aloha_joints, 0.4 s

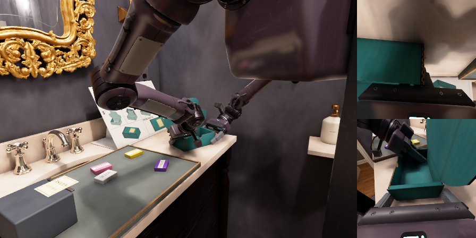R joints 62 27 -110 39 -20 64 -145, 559 -125 15, -7 87 -49, 100 8 0, 106. L joints 48 21 -90 81 -4 -63 96, 577 24 21, 72 5 -70, -8 100 0, 23. Torso joints 911. Base. Camera -221 409 344, 86 -44 -24, -46 -89 -3
[0.830, 0.371, -1.566, 1.417, -0.068, -1.099, 1.681, 0.21, 1.088, 0.463, -1.921, 0.679, -0.341, 1.114, -2.528, 0.96, 0.911, 0.000, 0.000, 0.000]

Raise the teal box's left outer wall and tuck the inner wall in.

[0.823, 0.424, -1.505, 1.557, -0.156, -1.188, 1.697, 0.48, 1.090, 0.471, -1.919, 0.693, -0.343, 1.105, -2.530, 0.94, 0.911, 0.000, 0.000, 0.000]
